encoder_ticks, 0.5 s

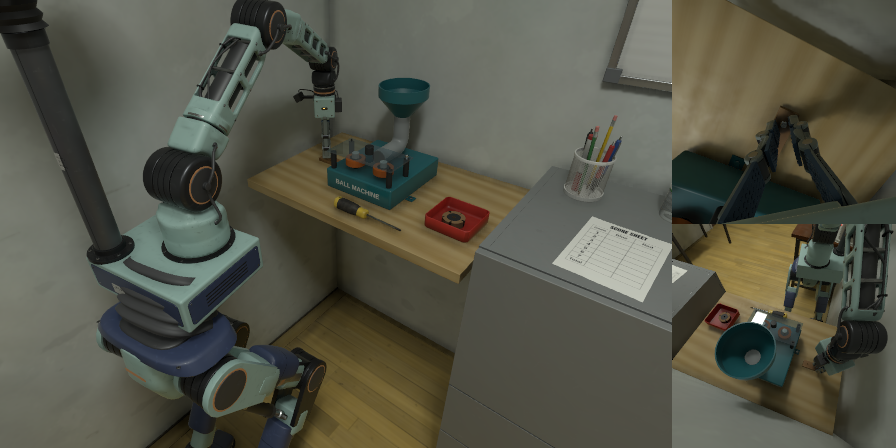R joints -1 46 8 74 -6 60 69, 628 54 836, -1 0 -100, 86 50 0, 17. Torso joints 261. Base. Camera -446 -622 1425, 70 43 -57, 50 -86 -2
2042,2572,2137,2894,1974,2735,2833,17,261,0,0,2048

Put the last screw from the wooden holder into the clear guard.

2042,2574,2136,2898,1974,2728,2833,7,261,0,0,2048
